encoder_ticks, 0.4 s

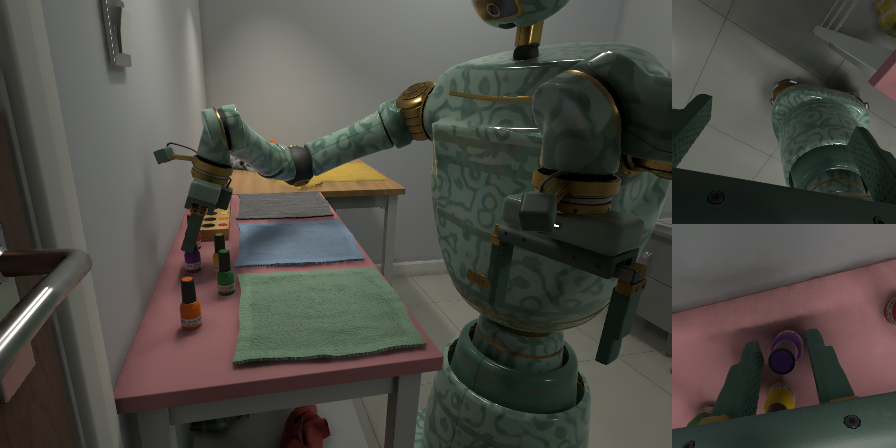R joints 69 38 -43 98 93 -130 103, 616 -280 859, 33 -11 -94, -33 -94 -1, 35. L joints 102 65 -79 137 137 -120 113, 380 250 908, -1 0 -100, 0 -100 0, 110. Torso joints 205. Base. Camera 764 450 1132, -50 -80 -32, -85 53 2
2832,2481,1562,3159,3101,571,3218,35,3208,2791,1150,3610,3605,687,3333,110,205,0,0,2048

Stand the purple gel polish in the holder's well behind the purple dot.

2832,2481,1562,3158,3102,572,3215,28,3208,2791,1150,3610,3605,687,3333,110,205,0,0,2048
